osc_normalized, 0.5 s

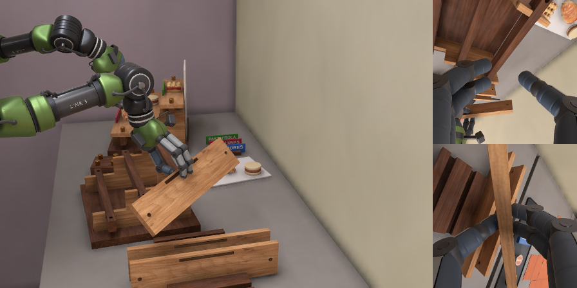R 471 -180 221, 55 -43 -71, 43 -58 69, 8, tips 0 -12 144, 12 13 146, -12 13 146. L 377 145 306, 40 -21 -89, 82 51 25, 30, tips 0 24 145, 12 -23 147, -12 -23 147. Base. Camera 308 -1334 753, 19 91 -37, 98 -21 0

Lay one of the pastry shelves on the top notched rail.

[-0.096, 0.430, 0.120, -0.298, -0.231, 0.422, 1.00, 0.000, 0.000, 0.000, 0.000, 0.000, 0.000, 0.000, 0.000, 0.000, 0.000, 0.000, 0.000, 0.000, 0.000, 0.000, 0.52, 0.000, 0.000, 0.000, 0.000, 0.000, 0.000, 0.000, 0.000, 0.000, 0.000, 0.000, 0.000]
